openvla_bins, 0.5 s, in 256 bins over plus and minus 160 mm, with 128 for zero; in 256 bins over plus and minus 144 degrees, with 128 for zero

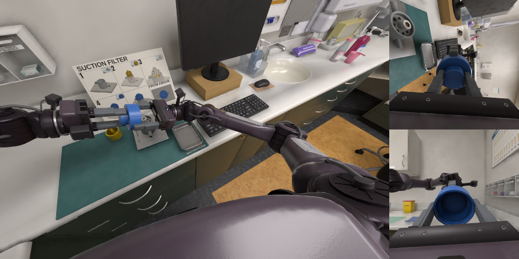R -192 -40 412, -80 16 -57, -48 -74 47, 80. L -221 -35 391, 80 -15 58, 41 -57 -72, 43. Base. Camera 548, 0 -61 -79

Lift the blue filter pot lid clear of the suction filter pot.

128 128 128 128 128 128 246 128 128 128 128 128 128 76 128 128 128
